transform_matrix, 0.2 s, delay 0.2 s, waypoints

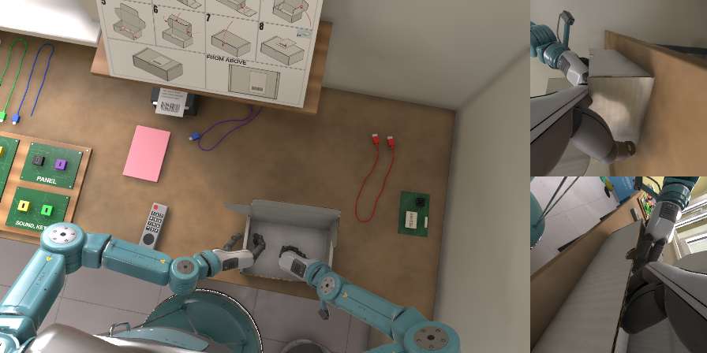R 377 -274 16, 37 -7 -93, 19 98 0, 0, tips 11 39 122, 22 45 121, 4 49 125. L 398 -140 31, 68 -10 -72, 4 99 -10, 30, tips 15 -25 124, 21 -69 125, 4 -70 125. Base. Camera 292 -204 1286, 22 3 -98, 14 -99 0
right matrix: -0.909 0.188 0.373 0.377 0.174 0.982 -0.071 -0.274 -0.380 0.001 -0.925 0.016; gripper: 0.000; thumb: 0.011 0.039 0.122; index: 0.022 0.045 0.121; middle: 0.004 0.049 0.125
left matrix: -0.729 0.044 0.683 0.398 -0.036 0.994 -0.104 -0.140 -0.683 -0.101 -0.723 0.031; gripper: 0.030; thumb: 0.015 -0.025 0.124; index: 0.021 -0.069 0.125; middle: 0.004 -0.070 0.125
base: 0.000 0.000 0.000

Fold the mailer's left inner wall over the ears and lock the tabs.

right matrix: -0.910 0.191 0.367 0.376 0.175 0.982 -0.076 -0.279 -0.375 -0.005 -0.927 0.006; thumb: 0.012 0.041 0.121; index: 0.023 0.055 0.126
left matrix: -0.776 0.046 0.629 0.398 -0.031 0.993 -0.111 -0.140 -0.630 -0.105 -0.769 0.061; thumb: 0.016 -0.024 0.125
